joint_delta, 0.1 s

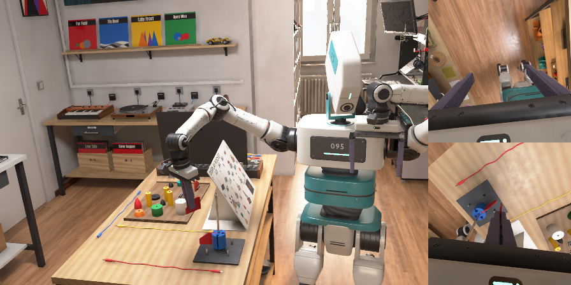R joints -36 132 15 72 -46 85 25, 451 -485 198, -13 6 -99, -49 -87 1, 3. L joints 145 35 -106 104 -44 97 -115, 345 142 353, 0 0 -100, 0 -100 0, 128. Torso joints 381. Base. Camera 1690 181 890, -87 -39 -31, -39 92 -7

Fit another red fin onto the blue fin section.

R437540547455515504425497 L500500500500501500500500 B500500500
